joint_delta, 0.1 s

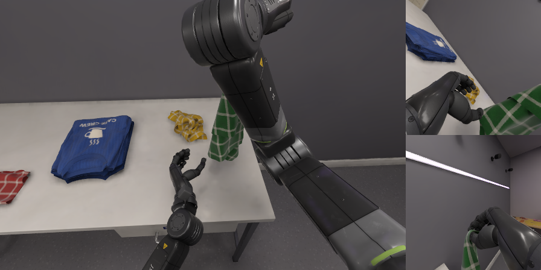R joints 68 -3 -35 114 -42 -115 63, 505 -124 1387, 85 -8 -53, 28 -77 57, 0, tips 15 44 122, 21 55 125, 4 55 124, -13 51 122, -28 53 109. L joints -5 -1 -37 108 -70 -42 149, 459 3 1000, 82 -57 -9, -57 -82 0, 48, tips 15 -15 124, 21 -78 125, 4 -78 125, -13 -79 122, -27 -81 109. Torso joints 390. Base. Head -3 45. Camera 72 -4 1485, 71 -4 -70, -5 -100 0

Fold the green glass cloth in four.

R499500503503504502498500t502510496i499491496m500498499l500500500 L499501501502501500499499t500500500i500500500m500500500r500500500l500500500 B500500500
